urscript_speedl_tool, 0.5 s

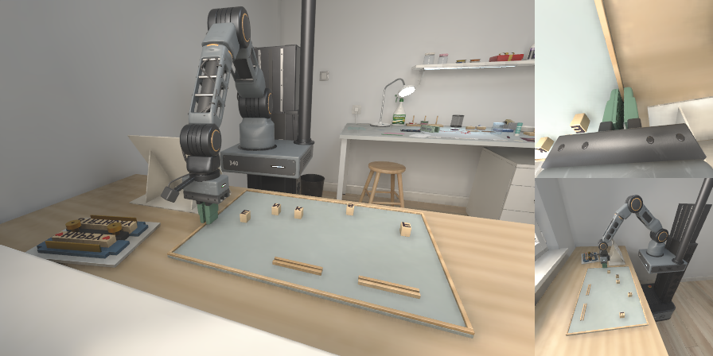R -148 291 556, 0 100 0, -93 0 36, 6. Base. Camera 312, 0 33 94, 100 1 0

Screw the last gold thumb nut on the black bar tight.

speedl(in_tool([0.000, -0.025, 0.001, 0.00, 0.00, 0.00]), a=5)
rq_move(254)
set_base([0.000, 0.000, 0.000])
